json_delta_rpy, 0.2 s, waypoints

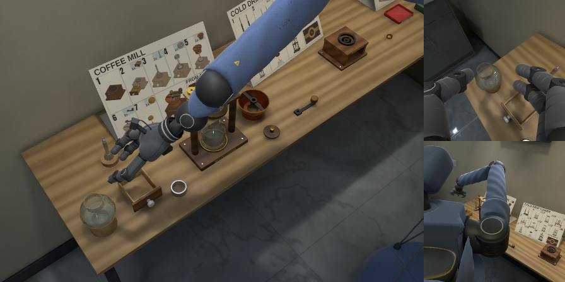R 1108 176 1040, 72 28 -64, 20 -96 -19, 68, tips 0 -46 177, 15 45 178, -15 45 178. Base. Camera 707 772 2059, 14 -58 -81, -97 -24 0

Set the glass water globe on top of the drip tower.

{"arm": {"position": {"x": 10.1, "y": 23.3, "z": -19.3}, "rotation": {"roll": -12.6, "pitch": -5.3, "yaw": 11.4}, "thumb": {"thumb_x": 0.0, "thumb_y": -0.3, "thumb_z": 0.0}, "index": {"index_x": 0.0, "index_y": 0.0, "index_z": 0.3}, "middle": {"middle_x": 0.0, "middle_y": 0.0, "middle_z": 0.3}}, "base": {"forward": 0.2, "left": 0.0, "turn_left": 0.0}}
